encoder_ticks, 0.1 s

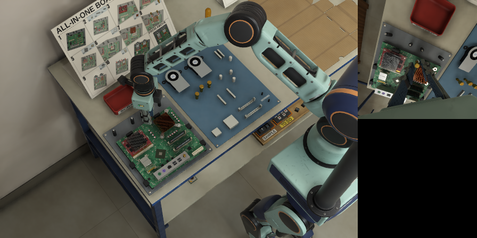R joints -14 57 28 84 -32 48 -165, 510 309 72, -1 0 -100, 63 -77 0, 23. Torso joints 429. Base. Camera -184 678 1521, 38 -27 -88, -61 -80 -2
1884,2701,2370,3000,1679,2589,166,23,429,0,0,2048

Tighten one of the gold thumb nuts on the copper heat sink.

1883,2701,2370,2999,1679,2589,167,0,429,0,0,2048
